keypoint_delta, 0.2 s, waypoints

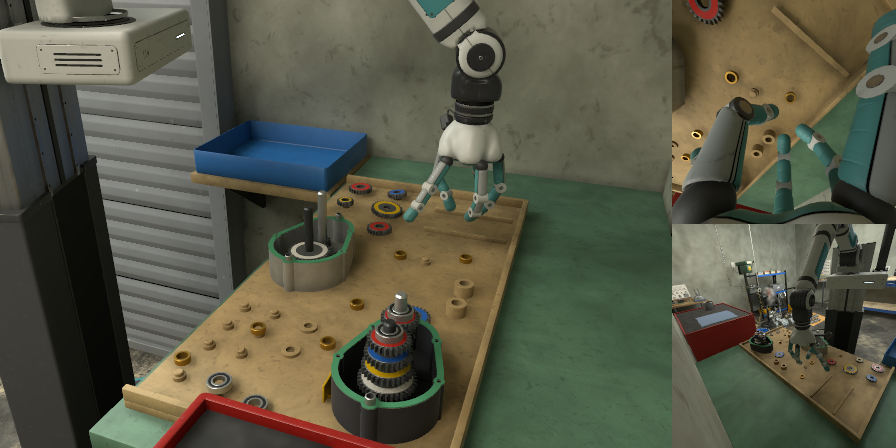R 213 411 925, 0 100 0, 76 0 -65, 31, tips 0 -24 147, 113 -37 129, 14 19 146, -14 19 147, -109 -35 133. Base. Camera 527, 0 43 90, 100 0 0

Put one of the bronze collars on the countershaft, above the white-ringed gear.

R513516500504499496498499503t500500500i500499500m499500500r500500500l496499496 B500500500
